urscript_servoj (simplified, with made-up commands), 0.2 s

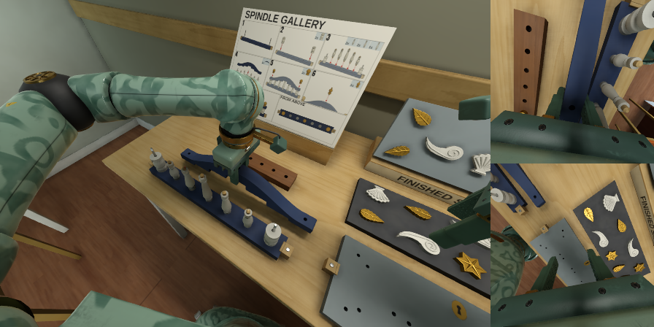R joints 122 64 -82 138 158 -125 71, 350 -244 208, 1 0 -100, 75 -66 1, 56. L joints 101 30 -88 113 125 -112 8, 454 91 86, 0 0 -100, -93 36 0, 30. Torso joints 220. Base. Head 13 50. Camera 195 17 449, 63 14 -76, 22 -98 0
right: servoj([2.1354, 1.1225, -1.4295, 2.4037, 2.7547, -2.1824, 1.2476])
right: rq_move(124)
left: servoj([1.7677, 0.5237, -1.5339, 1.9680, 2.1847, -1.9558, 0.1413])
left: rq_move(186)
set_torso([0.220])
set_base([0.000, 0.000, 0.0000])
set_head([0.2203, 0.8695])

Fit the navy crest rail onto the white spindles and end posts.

right: servoj([2.1353, 1.1220, -1.4296, 2.4044, 2.7544, -2.1819, 1.2484])
left: servoj([1.8890, 0.5601, -1.5231, 2.0006, 2.3317, -1.9923, 0.1624])
left: rq_move(255)
set_base([0.000, 0.000, -0.0001])
